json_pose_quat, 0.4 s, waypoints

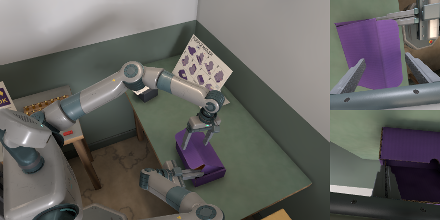R 639 -110 99, 92 -7 -39, 10 99 5, 2. L 655 -15 191, -22 2 -98, -97 5 22, 101. Base. Camera 275 -547 1118, 27 62 -74, 91 -41 -1
{"right": {"position": [0.639, -0.110, 0.099], "rotation": [0.551, 0.056, 0.833, -0.007], "gripper": 0.002}, "left": {"position": [0.655, -0.015, 0.191], "rotation": [0.073, 0.683, -0.722, -0.080], "gripper": 0.101}, "base": [0.000, 0.000, 0.000]}

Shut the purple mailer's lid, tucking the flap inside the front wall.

{"right": {"rotation": [0.550, 0.056, 0.833, -0.007], "gripper": 0.016}, "left": {"position": [0.658, -0.016, 0.155], "rotation": [0.073, 0.677, -0.728, -0.081]}}
